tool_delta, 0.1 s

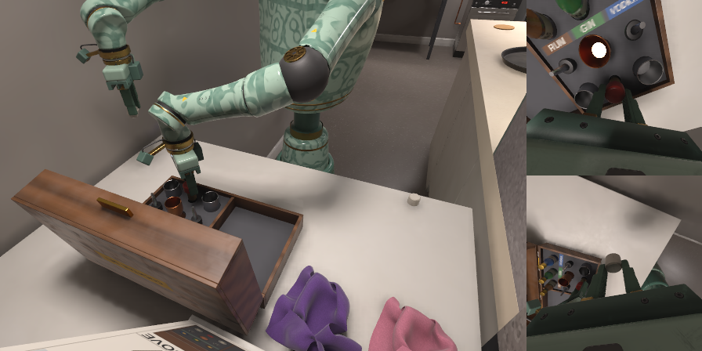R -361 352 722, -2 100 0, -11 -1 99, 27. L -211 504 571, 0 100 1, -45 -1 89, 30. Base. Camera 584, -3 64 77, 100 5 0

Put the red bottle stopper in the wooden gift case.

R500500500500500500495 L500500505500500500498 B500500500
